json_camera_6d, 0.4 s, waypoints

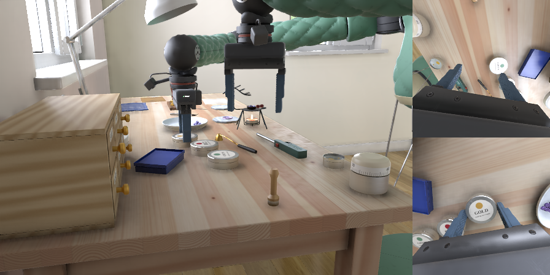R -56 -10 908, 2 97 25, -18 -24 95, 69. L 96 -64 686, 3 97 26, -96 -5 28, 84. Camera 253, -2 -97 -26
{"right": {"position": [-0.056, -0.010, 0.908], "rotation": [-0.983, 0.065, -0.173, -0.184, -0.242, 0.953], "gripper": 0.069}, "left": {"position": [0.096, -0.064, 0.686], "rotation": [-0.278, 0.256, -0.926, -0.960, -0.047, 0.275], "gripper": 0.084}}

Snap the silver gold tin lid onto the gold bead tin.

{"right": {"position": [-0.057, -0.009, 0.908], "rotation": [-0.983, 0.068, -0.173, -0.184, -0.241, 0.953], "gripper": 0.058}, "left": {"position": [0.094, -0.062, 0.685], "rotation": [-0.278, 0.256, -0.926, -0.960, -0.047, 0.275], "gripper": 0.084}}
